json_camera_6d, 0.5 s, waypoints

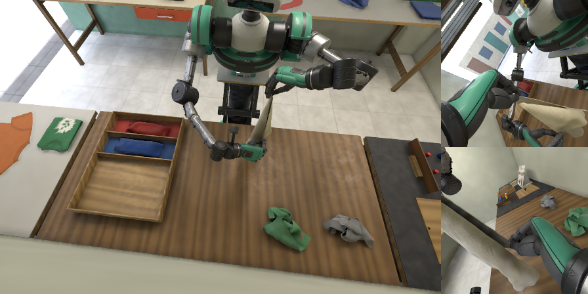R 180 -24 844, 50 -42 76, 82 51 -26, 0, tips 14 46 123, 22 51 126, 2 46 125, -13 47 121, -28 49 110. L 178 -185 671, -37 42 83, 68 73 -6, 0, tips 15 -47 123, 23 -54 127, 3 -50 127, -13 -47 121, -27 -49 110. Base. Camera 962, 1 -48 -88
{"right": {"position": [0.180, -0.024, 0.844], "rotation": [0.275, -0.755, -0.595, 0.821, 0.507, -0.263], "gripper": 0.000, "thumb": [0.014, 0.046, 0.123], "index": [0.022, 0.051, 0.126], "middle": [0.002, 0.046, 0.125], "ring": [-0.013, 0.047, 0.121], "little": [-0.028, 0.049, 0.110]}, "left": {"position": [0.178, -0.185, 0.671], "rotation": [0.628, -0.542, 0.558, 0.683, 0.728, -0.062], "gripper": 0.000, "thumb": [0.015, -0.047, 0.123], "index": [0.023, -0.054, 0.127], "middle": [0.003, -0.050, 0.127], "ring": [-0.013, -0.047, 0.121], "little": [-0.027, -0.049, 0.110]}, "base": [0.000, 0.000, 0.000]}

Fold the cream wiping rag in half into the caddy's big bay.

{"right": {"position": [0.176, -0.021, 0.842], "rotation": [0.290, -0.751, -0.593, 0.806, 0.526, -0.272], "gripper": 0.000, "thumb": [0.019, 0.075, 0.108], "index": [0.019, 0.030, 0.116], "middle": [0.005, 0.039, 0.120], "ring": [-0.013, 0.047, 0.121], "little": [-0.028, 0.049, 0.110]}, "left": {"position": [0.178, -0.185, 0.671], "rotation": [0.629, -0.541, 0.558, 0.683, 0.728, -0.063], "gripper": 0.000, "thumb": [0.019, -0.076, 0.107], "index": [0.019, -0.033, 0.117], "middle": [0.005, -0.038, 0.120], "ring": [-0.013, -0.046, 0.121], "little": [-0.027, -0.049, 0.110]}, "base": [0.000, 0.000, 0.000]}
